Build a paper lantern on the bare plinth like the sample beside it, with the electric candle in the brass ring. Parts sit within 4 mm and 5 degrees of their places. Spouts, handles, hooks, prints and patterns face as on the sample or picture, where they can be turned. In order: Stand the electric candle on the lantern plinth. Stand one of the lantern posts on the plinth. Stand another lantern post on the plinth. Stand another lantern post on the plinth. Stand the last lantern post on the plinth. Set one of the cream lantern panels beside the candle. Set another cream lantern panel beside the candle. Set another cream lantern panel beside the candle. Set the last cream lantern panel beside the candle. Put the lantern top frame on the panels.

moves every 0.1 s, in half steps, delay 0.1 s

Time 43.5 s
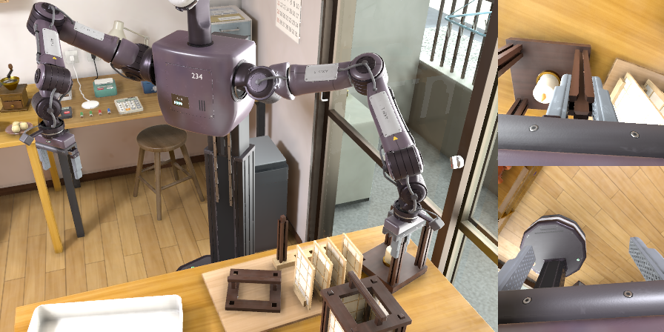C532 R358702564500600500410500543110e343610633 L596734510500600500418500442021e577630573

hold
L499510502
L498502503500502500513
hold
L498500503
L498500503498500499500
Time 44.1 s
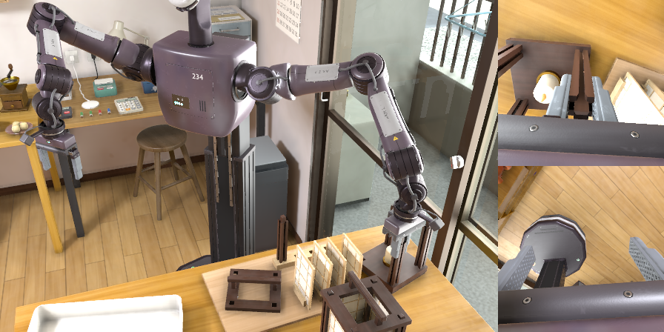C532 R358702563500600500410500543110e343610633 L596734510500600500418500443021e577629574

hold
hold
L498494503
L499476502
L499454502
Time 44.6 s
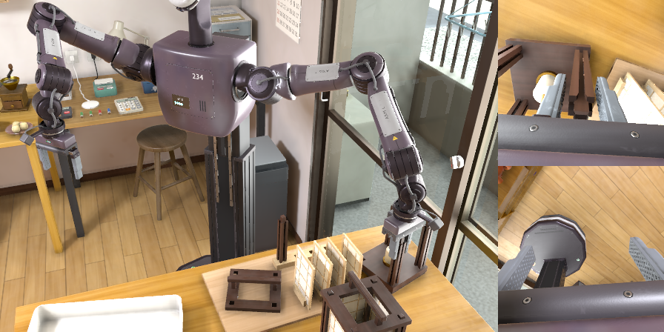C532 R358702564500600500410500543110e343610634 L596734510500600500418500443034e577628575

L498428503
L492408507500502500500e497472521
L468412512500504500500
L444430519500506500500
L424462526502506501500
